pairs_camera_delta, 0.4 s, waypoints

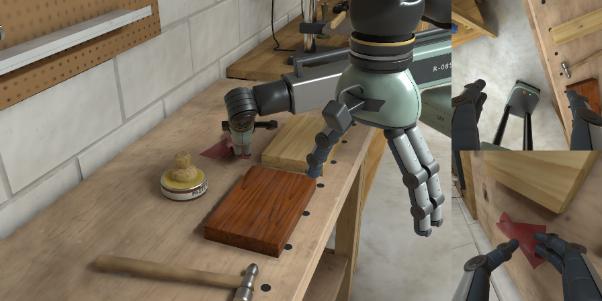R 42 -28 1229, 4 27 96, 4 96 -27, 24, tips 0 -21 145, 12 20 147, -12 20 147. L 158 45 537, 5 88 47, -66 -32 67, 126, tips 0 75 145, 12 -74 147, -12 -74 147. Camera 615, -5 -88 -47

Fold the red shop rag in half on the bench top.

R: position x=+26 y=-52 z=-41 rotation rx=-19.7 ry=+9.6 rz=+18.5 grip=+1 thumb thumb_x=+0 thumb_y=+0 thumb_z=+0 index index_x=+0 index_y=+0 index_z=+0 middle middle_x=+0 middle_y=+0 middle_z=+0 | L: position x=+0 y=+0 z=+0
